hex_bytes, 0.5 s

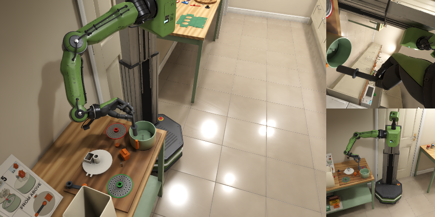R -130 752 749, 94 30 -18, 21 -9 97, 7, tips 15 32 125, 25 54 127, 6 55 125, -10 43 56. Base. Camera 1035, 1 69 72, 100 -2 0

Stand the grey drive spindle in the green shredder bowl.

A7AB359CC8B0863842FFF800800800800800800800800800800800800800800800
